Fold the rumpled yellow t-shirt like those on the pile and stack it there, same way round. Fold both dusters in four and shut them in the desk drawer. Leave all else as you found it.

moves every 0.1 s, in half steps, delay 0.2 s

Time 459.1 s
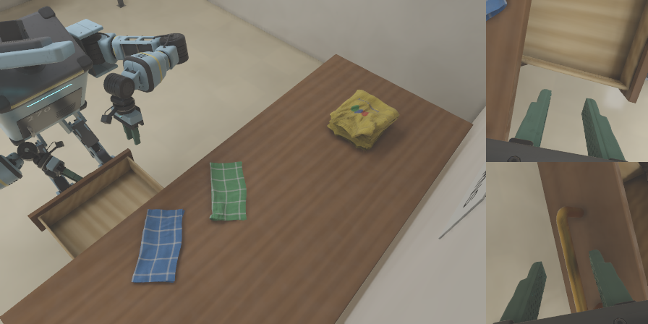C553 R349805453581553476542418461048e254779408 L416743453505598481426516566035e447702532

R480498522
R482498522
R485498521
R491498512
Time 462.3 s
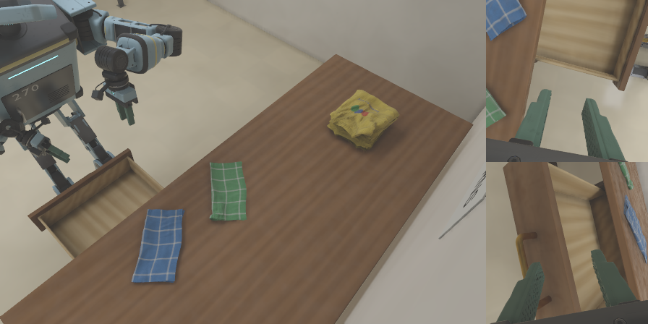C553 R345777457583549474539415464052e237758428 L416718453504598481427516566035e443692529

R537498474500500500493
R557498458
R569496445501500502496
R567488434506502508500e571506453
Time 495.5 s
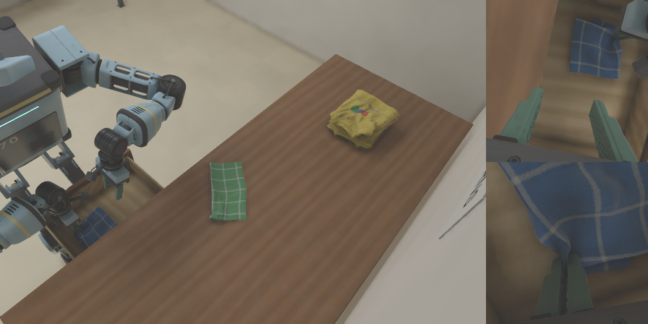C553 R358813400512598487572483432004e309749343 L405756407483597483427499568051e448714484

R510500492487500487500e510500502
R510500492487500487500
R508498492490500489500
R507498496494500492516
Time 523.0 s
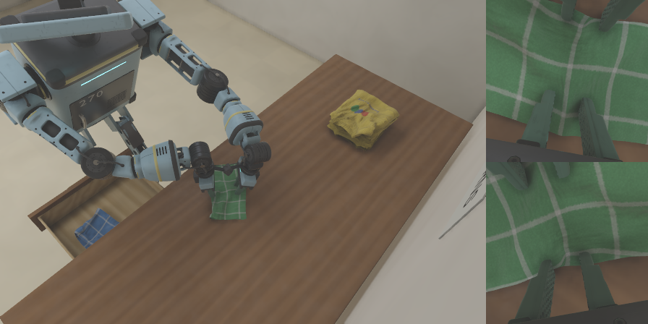C553 R484783426514599501507500400028e401725413 L508781429471596497489500599026e484715495

R499508498501502502503 L500508502500500502503
R499508498500502502493 L500508502500500502494
R499508498500500500490 L501508502502500500490
hold
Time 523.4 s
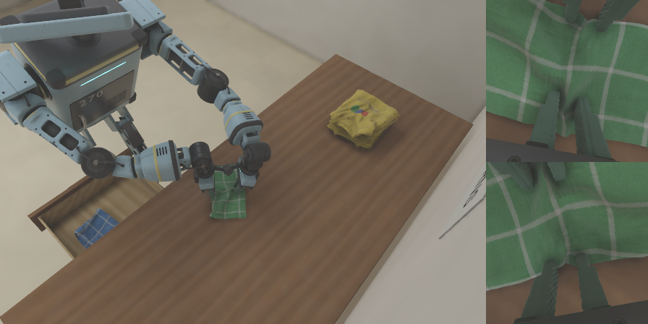C553 R484783426514599501507500400019e401725413 L508781428471596496489501599020e484715495

R499510498 L500510500500500500503
R500510498500500502496 L500510502500500500496
hold
R498508500 L501510502
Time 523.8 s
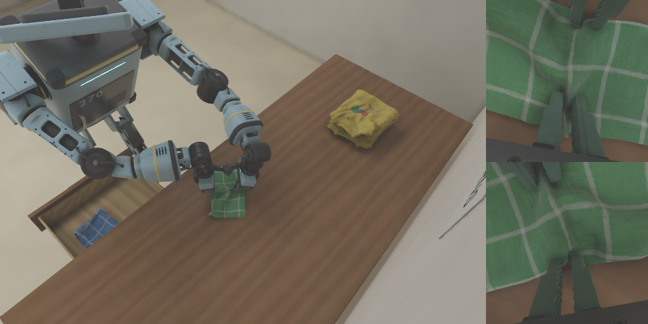C553 R484783426515599501507500400007e401725413 L508781428471596496489501599011e484715495

L502510500500500500503
R499508498500500500495 L502510500500500500495
hold
R500510500
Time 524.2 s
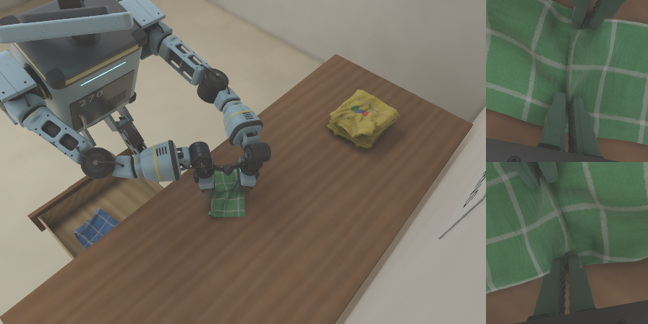C553 R484783426515599501507500400002e400725413 L508781428471596496489501599006e484715495

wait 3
R498508500
hold
hold
R500504500501500502500 L501504502
R500498498 L501500502502500500500
R500488500 L500492502
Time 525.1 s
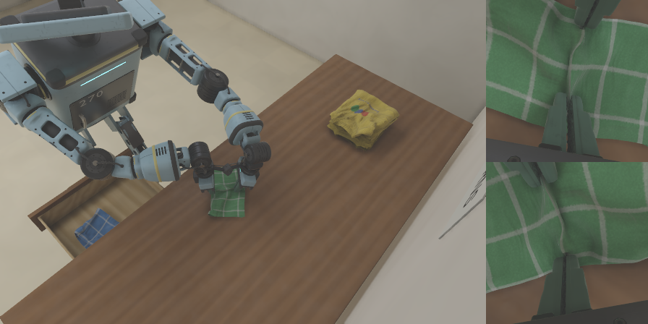C553 R484783426515599501507500400001e400725413 L508781428471596496490501599004e484715495

R500478500500498502500 L500482500
R500474500 L500478500
R500476500 L500478500
R500478498502498500500 L500480502
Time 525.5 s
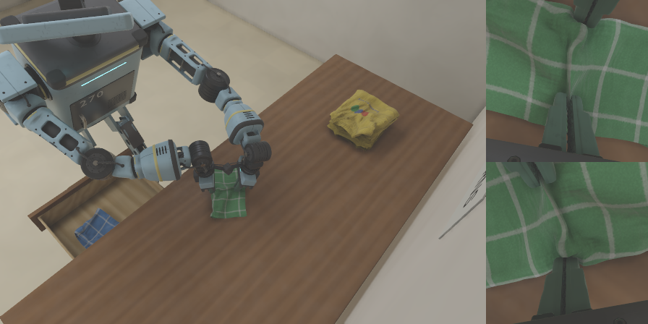C553 R484779426513599501508500400001e401723412 L508778428471596497490500599004e486713496

R500478500 L498482500
R500482500 L498486500
R502488500 L500488500
R502494500
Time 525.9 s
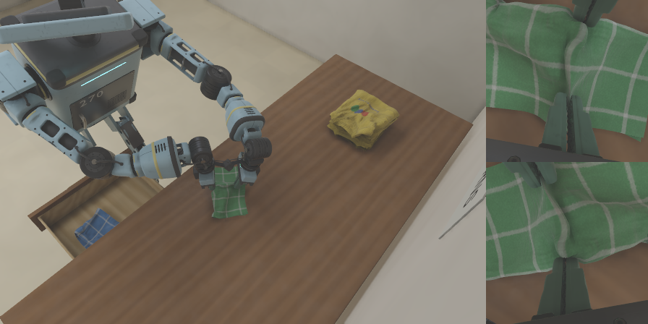C553 R484775426513599502509501400001e401722411 L508774428471596497490500599004e487712497

L500498500502502500500
hold
L498500500500500500500
L500502500
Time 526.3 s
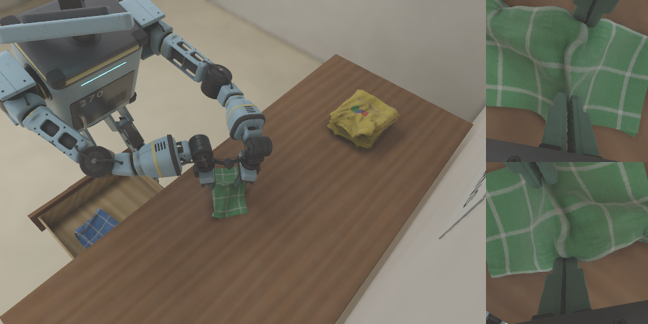C553 R485774426513599502509501400001e401721411 L508773429471596498490499600004e487711497

hold
hold
hold
hold
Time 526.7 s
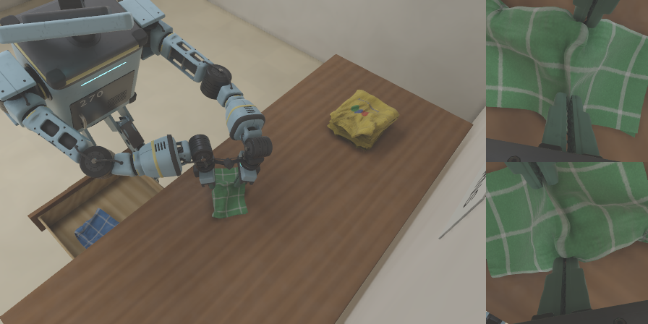C553 R485774426513599502509501400001e401721411 L508773428471596498490499600004e487711497

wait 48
R500498500 L500498500
R500492500 L500492500
R500486500 L500486500
R500476500 L500478500
R500470500 L500470500
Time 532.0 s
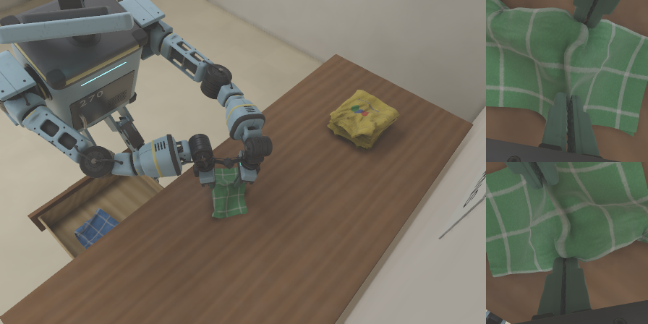C553 R485772426513599502509501400001e402721411 L508771428471596498490499600004e487711497

R500468500 L500466500
R498468500500500502500 L500468500
R500468500 L500468500
R502468500 L500468500
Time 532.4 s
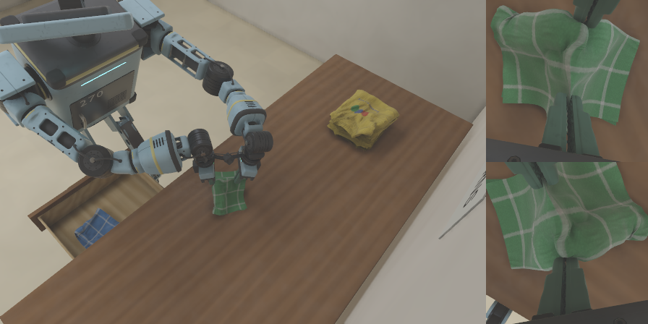C553 R485765426513599502509501400001e402718410 L508764428471596498490499600004e489708499

R500468500 L500468500
R500466500 L500466500
R498468500 L498468500
R496470499500498500500 L496470501
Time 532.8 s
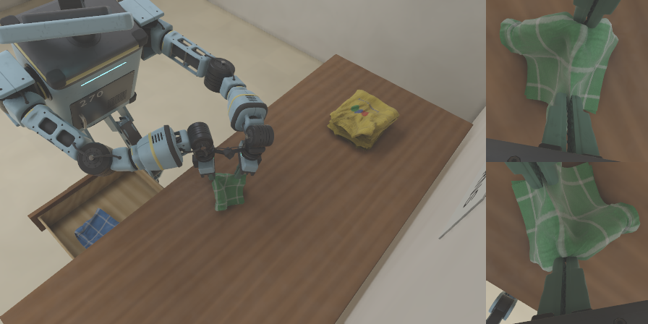C553 R485758426513599502509500400001e403714410 L508757428471596498490500599004e490704499

R492472498500494500500 L491472504500494500500
R490474498500488500500 L486472505500488500500
R487476495500486500500e492486482 L484476506500486500500
R483478494500484500500 L480478505500484502500
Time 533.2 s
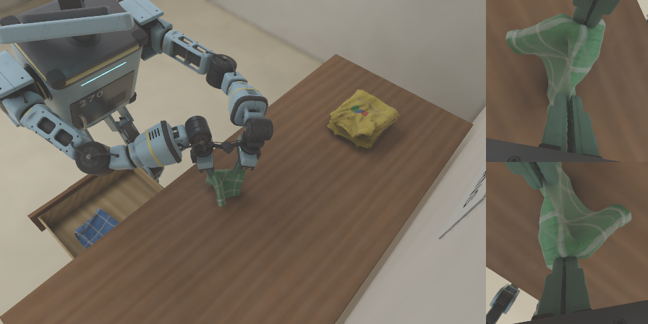C553 R483752425513599502514500401001e403712408 L506751429471596496486500599004e492703502

R481478493500482500500 L478478507501482502500
R481478495502482500500 L477478509502482500500
R481478495502482500500 L478478507500484500500
R481480493500484500500 L480480507500484500500
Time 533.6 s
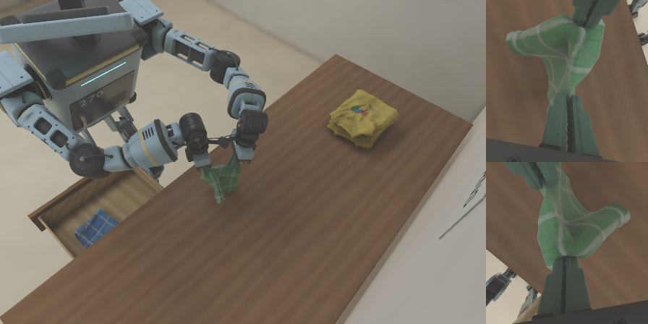C553 R479747424512599504527501404001e400710403 L501746431472596493473499596004e495702508

R487484495500486500500 L482484506500486500500
R490488498500490500500 L486488505500490502500
R494494499
L500498500500498500500
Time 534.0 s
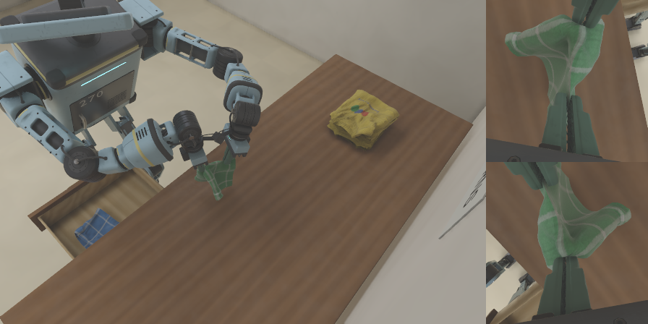C553 R476743423512599506536501407001e398709400 L497742432473596490463499593004e497702512

hold
hold
hold
hold
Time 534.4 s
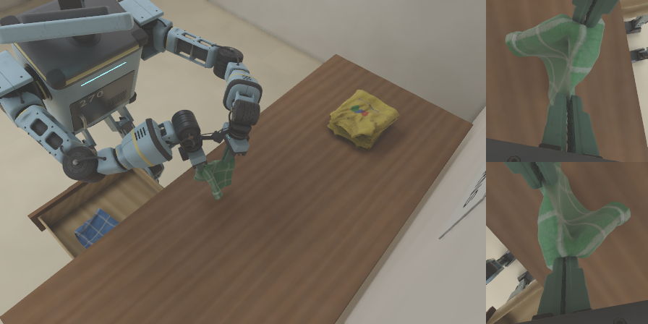C553 R476743423512599506537501407001e398709400 L497742432473596490463499593004e497702512

hold
hold
hold
hold
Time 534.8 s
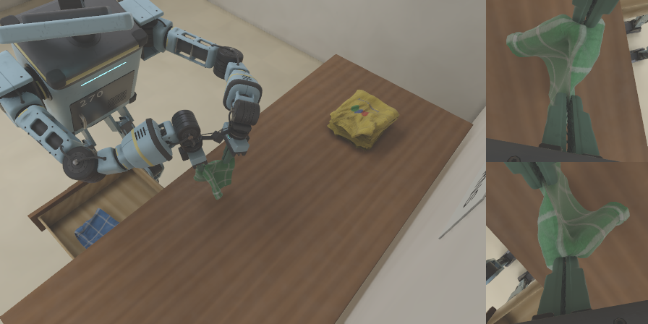C553 R476743423512599506537501407001e398709400 L497742432473596490463499593004e497702512

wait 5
R492500500500496500500 L489500502500496500500
R480500497500492500500 L476500505500492498500
R470500497500488498500 L466500506500488498500
R462500497500484498500 L455500506500484498500
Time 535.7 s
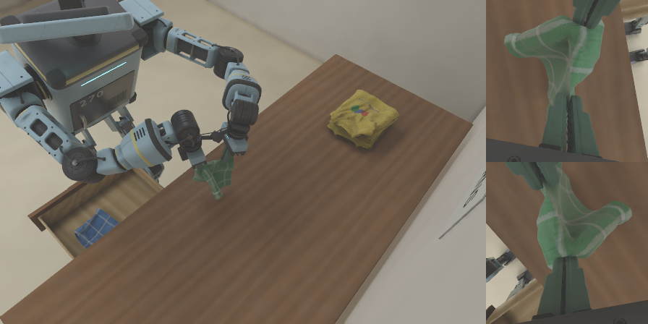C553 R474743423512599506539501408001e396710399 L495742432474596489460500592004e498703514

R460500496500484498500 L451500507500484498500
R460500496500484498500 L451500507500484500500
R460500496500484498500e465496467 L453500507500484500500
R460498496500484498500e463486464 L453498507500484498500
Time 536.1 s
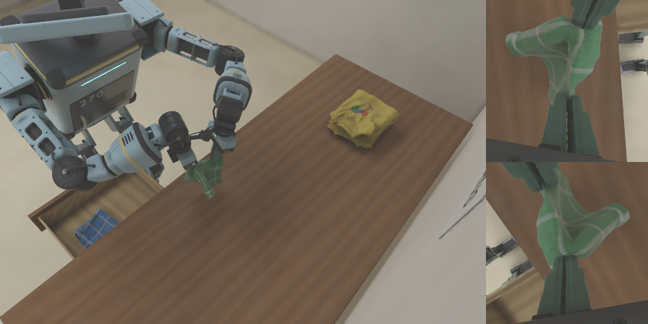C553 R465743422513599508550500413001e390713393 L484742434477596486449500586004e499704517

R460498496500484498500e464492469 L453498507500482498500
R458500496500484498500 L451500507500482498500
R460500496500484498500 L451500507500484498500
R460500496500484498500 L451498507500484498500
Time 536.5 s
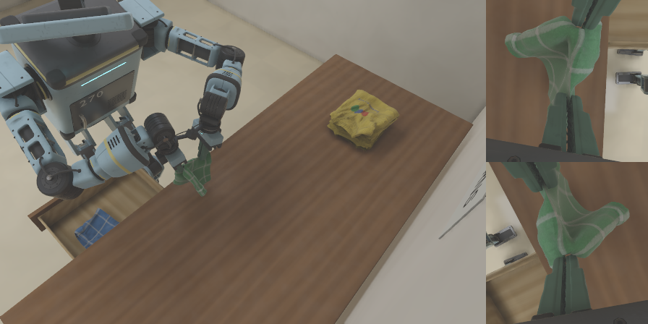C553 R456742421514599509560499420001e382712386 L474742435481597483438501579004e499706518

R460500496500484498500 L453500509500484498500
R460500496500484498500 L455500508500484498500
R468500496500486500500 L462500505500488498500
R478500499500490500500 L472500504500492500500
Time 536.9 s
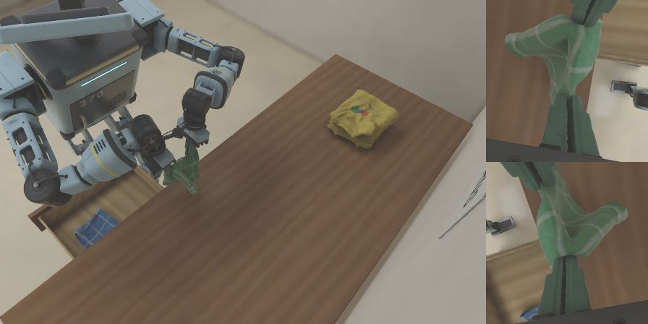C553 R446742421515598512570498429001e374714382 L462742437485597481429503570004e499706518

R490500500 L487500503500494500500
hold
R500500500
hold
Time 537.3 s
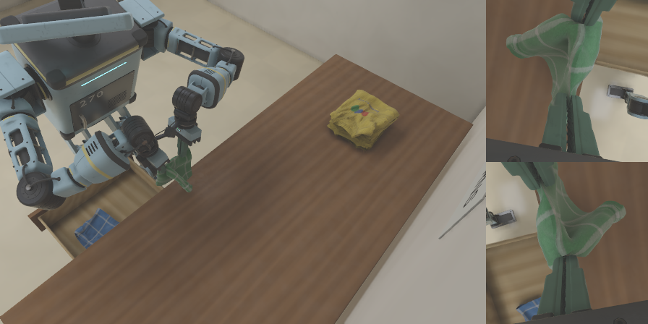C553 R444742420514598512572498431001e372714381 L460742438486597480426503567004e499706517

hold
hold
B500497500
B500491500
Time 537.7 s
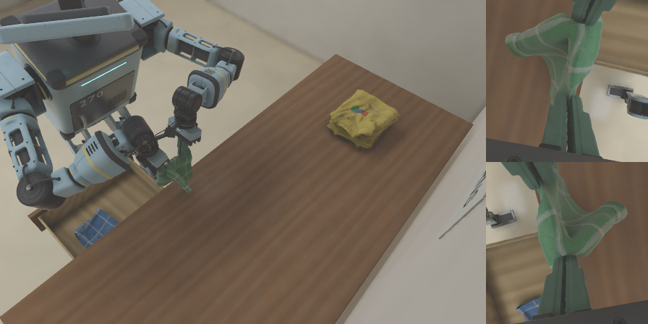C553 R444742420514598512572498431001e372714381 L460742438486597480426503568004e499706517

B499484500
B499477500
B499472501
B499469501
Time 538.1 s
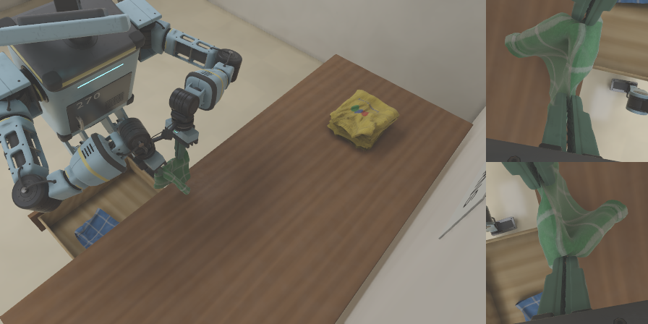C553 R440742416514598512572498431001e367714376 L456742433486597480426503568004e494706512

B498467501
B498467500
B499468500
B499469500
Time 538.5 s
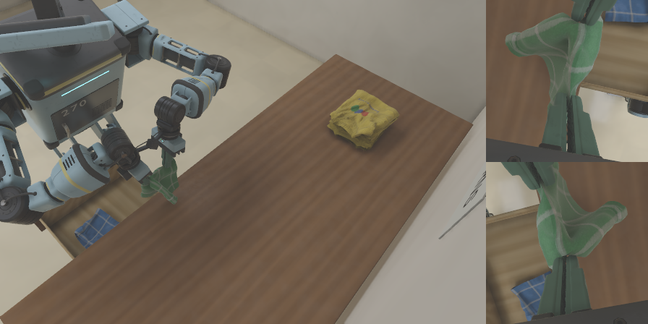C553 R428742405514598512572498431001e357714366 L444742422486597480426503567004e484706503

B499473501
B499478501
L501500502 B499484500
B499490500
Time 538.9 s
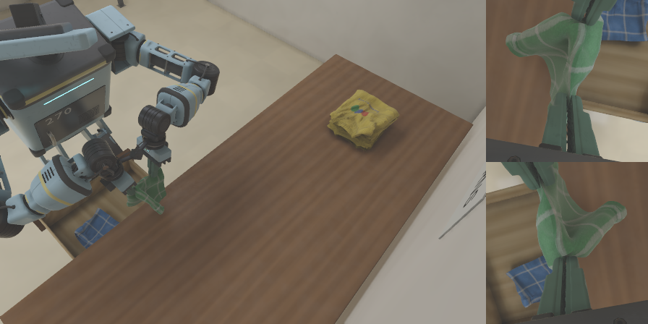C553 R421742397514598512573498431001e349714358 L436742414486597480426503567004e475706494

hold
hold
B500500500
hold
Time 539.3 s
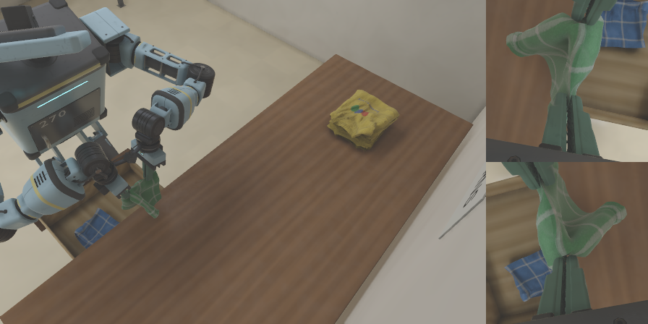C553 R419742396514598512573498431001e347714356 L435742413486597480426503567004e473706492

hold
hold
hold
hold
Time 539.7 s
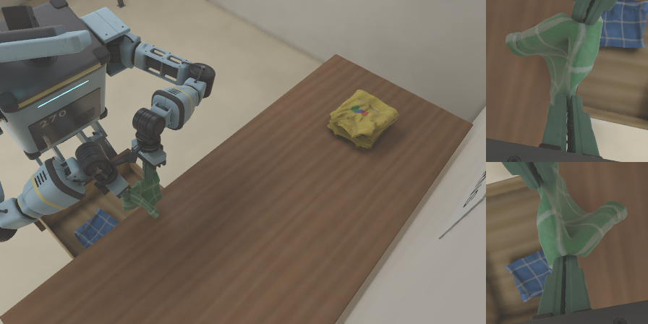C553 R419742396514598512573498431001e347714356 L435742413486597480426503567004e473706492

hold
hold
hold
hold
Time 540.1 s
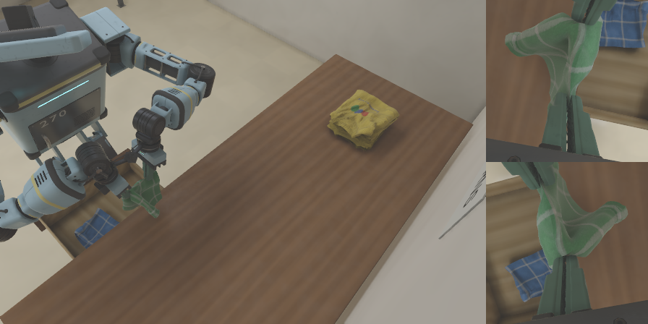C553 R419742396514598512573498431001e347714356 L435742413486597480426503567004e473706492

hold
R498500501 L498500501
R492500506 L492500506
R484502515 L486502515
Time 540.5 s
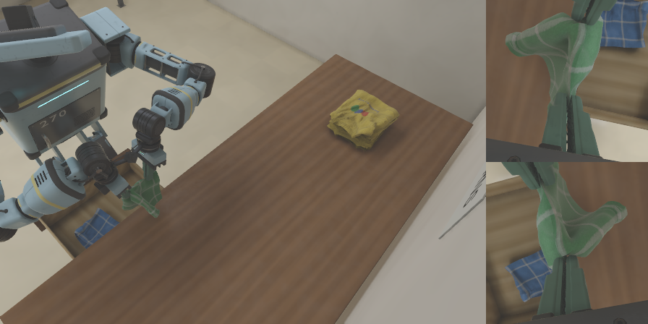C553 R419742396514598512573498431001e347714356 L435742413486597480426503567004e473706492

R474502522500500498500 L476502523500500498500
R468502529 L468502529
R465504533500500498500 L463502532500500498500
R463504534500500498500 L465502535
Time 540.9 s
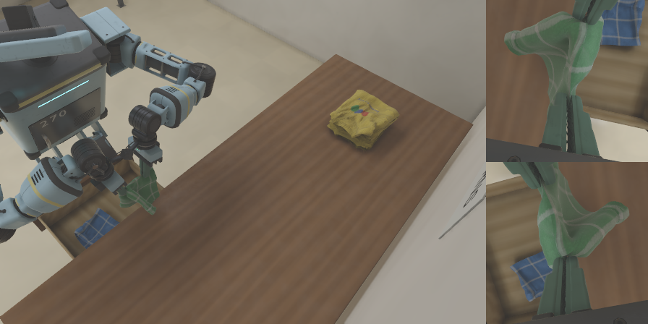C553 R414743401515598512572497431001e345716355 L430742418487597480426504567004e474707494

R463504532500500498500 L465502533502500499500
R465504533500500498500 L465502533
R465504533500500498500e489494493 L463504532500500498500
R465504533500500498500e488480489 L465504533
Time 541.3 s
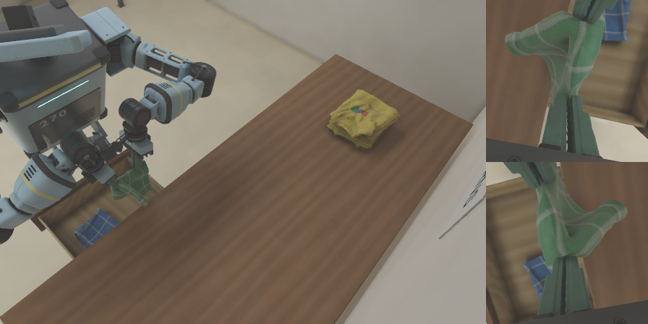C553 R406744408517598512572496431001e342718355 L422743425488597481426504567004e474708495

R466508531e490490491 L468508529500500498500
R469514527500500498500 L471514528
R475524525 L474524522
R481532520 L479532518499500498500
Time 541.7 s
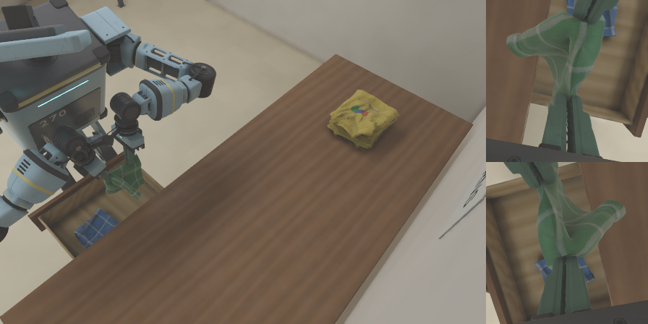C553 R399746415519597512572494431001e340717354 L415745432489598481426505567004e473709495

R484540515499500498500 L484540515
R489544510 L489544512499498498500
R495548505 L494546507
R498548501498500500500 L498548501498500500500
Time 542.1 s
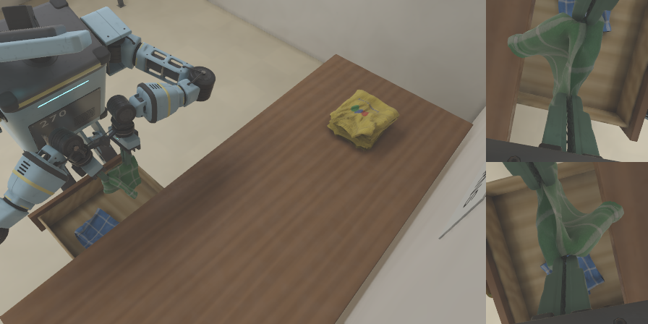C553 R395754418521597511571493430001e337722355 L411753435491598480426507567004e472714496

R498548500499500498500 L500548500497500497500
R500548500499500498500 L500548500
R502548499499500498500 L500548498
R505546497497500497500 L505548497499498498500
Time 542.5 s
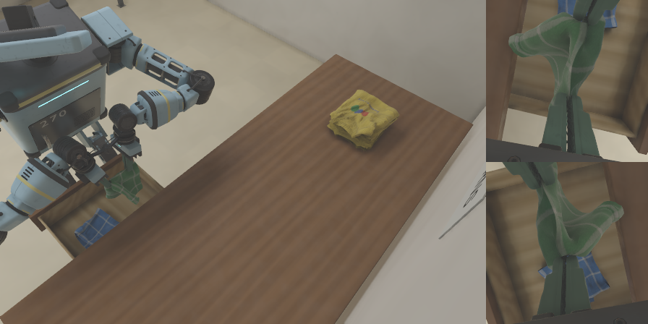C553 R395765418522597510571492430001e334728356 L411764435492597479426509567004e471721499

R508546492497502497500 L508546492497498497500e496514509
R513542487497502497500e486524509 L513542487495498497500
R519534480497500495500 L521534480495498497500
R527526476497500495500 L526528478497500495500
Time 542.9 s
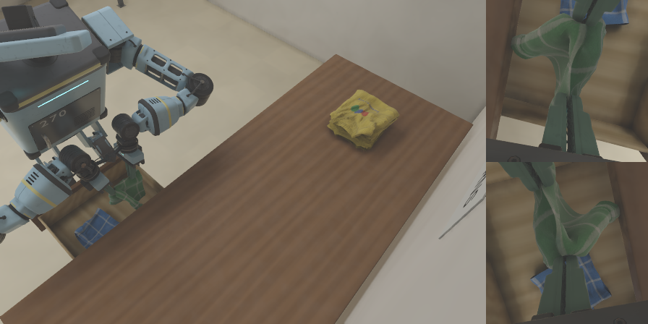C553 R397775417524597508571489430001e331732358 L413774434495597476426512566004e470724501

R532518471495502497500 L532518471497500495500
R532512471497502497500 L532512469497498497500
R527508474497500495500 L527508474497498497500
R519506480 L519506482
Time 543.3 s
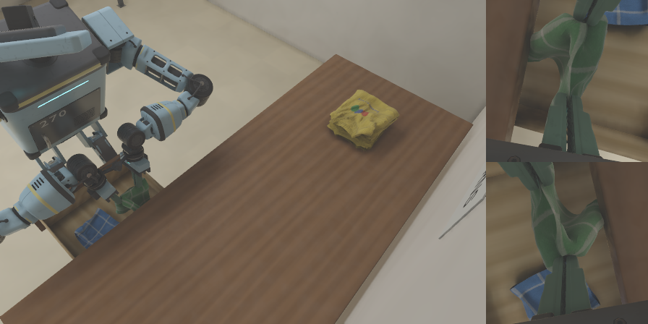C553 R403779411526596505570485430001e330733358 L419779428497597474426515565004e470725501

R511502490 L511502490
L505500497498500500500
hold
R500500500
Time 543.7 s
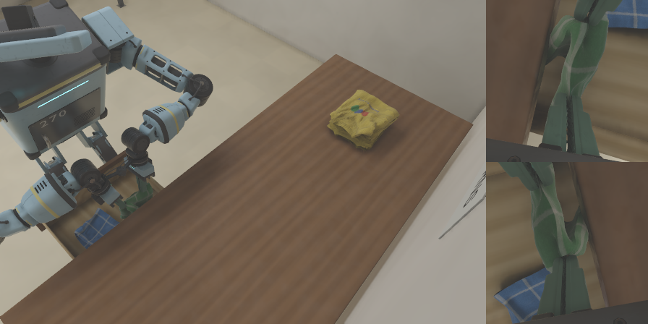C553 R406780408528596505570483430001e330733358 L422779425498596473426517565004e470725501

hold
hold
hold
hold
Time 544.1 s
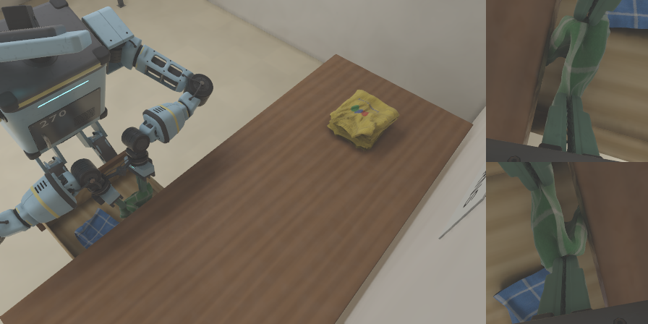C553 R406780408528596504570483430001e330733358 L422779425498596473426517565004e470725501

hold
hold
hold
hold
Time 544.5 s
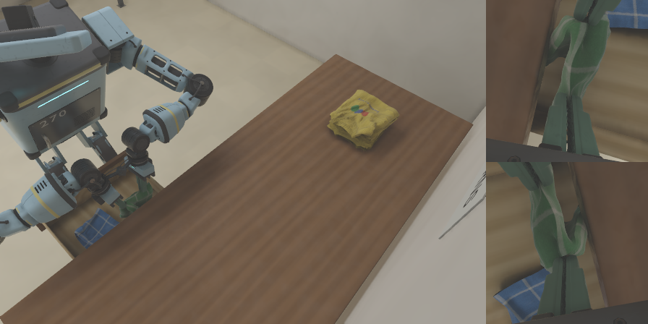C553 R406780408528596504570483430001e330733358 L422779425498596473426517565004e470725501

hold
hold
R500506498 L500506498
R502514499 L500512498
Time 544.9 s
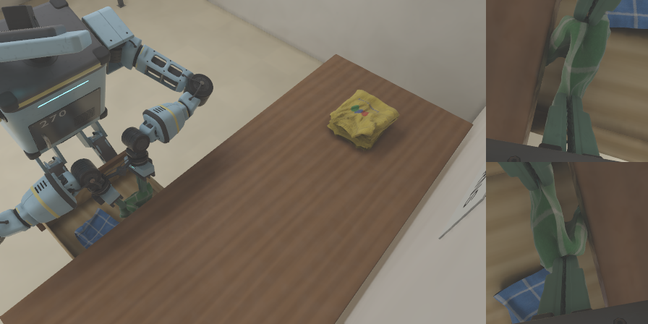C553 R406780408528596504570483430001e330733358 L422779425498596473426517565004e470725501

R500520502 L498518501
R495520505 L495520505
R487518509 L489520510
R484518515 L484518515
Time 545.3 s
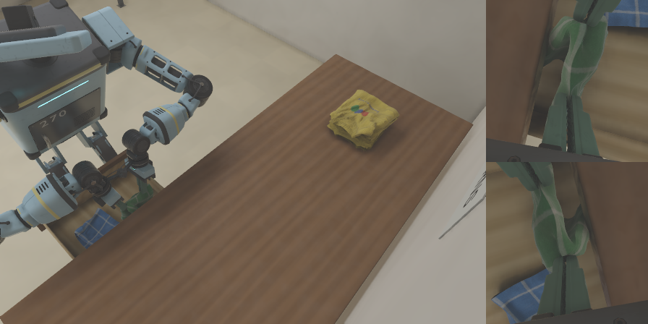C553 R405784409528596504570483430001e330735359 L421784426498596473426517565004e469727501

R482518516 L482518516
R482518516 L481518518
R484520517 L484520517
R484520517 L484520515
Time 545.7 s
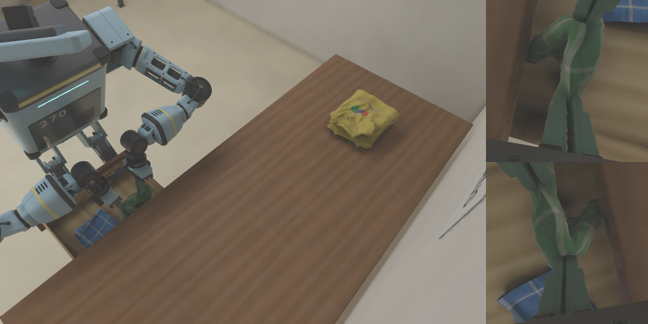C553 R401788412528596504570483430001e327737360 L417788429498596473426517565004e468730503

R484520517 L484520515
R484522515 L484522515
R484522515 L484522517
R484522515 L484520515e495510503
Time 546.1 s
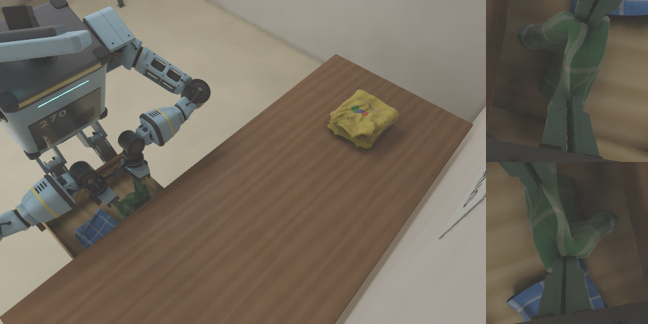C553 R398792415528596504570483430001e325740362 L414792432498596473426517565004e466733504

R484522515 L484522515e494510501
R484522515 L484522515
R484522515 L484522515
R486522515 L484522515
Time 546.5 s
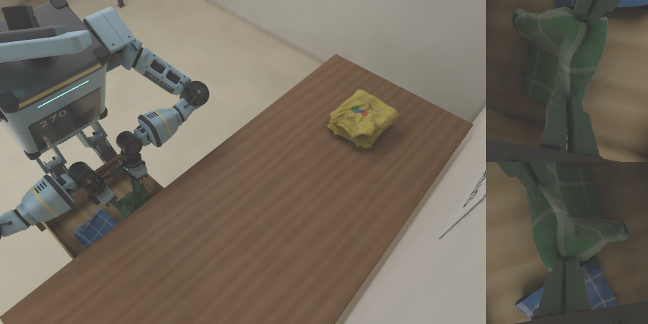C553 R395797419528596504570483430001e323743363 L410797436498596473426517565004e465736505

R486522515 L484522515
R484522515e494508507 L484522515
R484522515e495506505 L484522515
R484522515 L485522513
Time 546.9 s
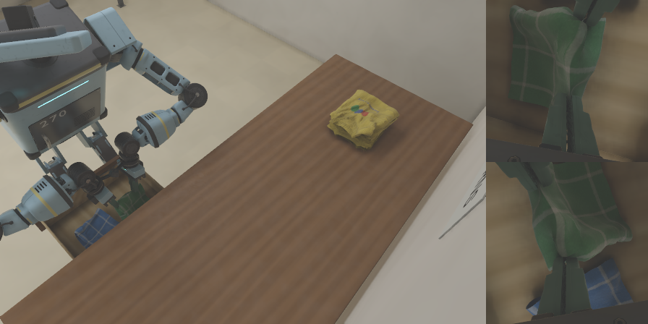C553 R391802422528596504570483430001e321746365 L407801439498596473426517565004e463739507

R484522515 L484522515
R484520515 L484522517
R484520515 L486520515
R484520515 L484520515
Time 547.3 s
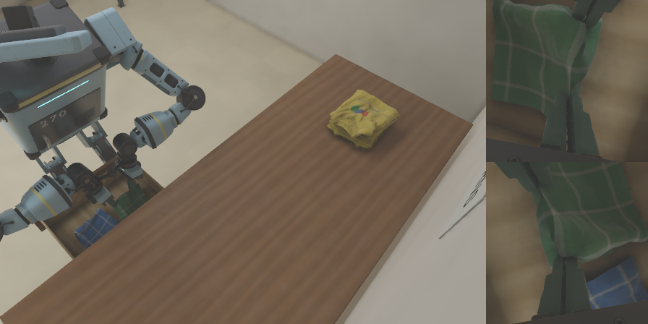C553 R387807426528596504570483430001e320748367 L403807442498596473426517565004e461743508

R487516511 L487516511
R492512508 L491512510
R495508505
hold
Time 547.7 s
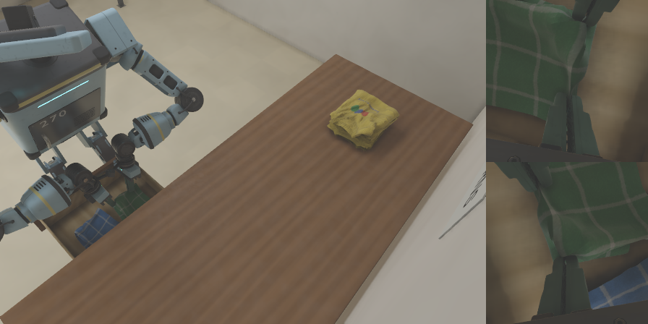C553 R385810428528596504570483430001e318750369 L401810445498596473426517565004e459745510

hold
hold
R505500495499502498500 L503500495
R511500490497502497500 L508500492
R513500487495502495500 L513500487
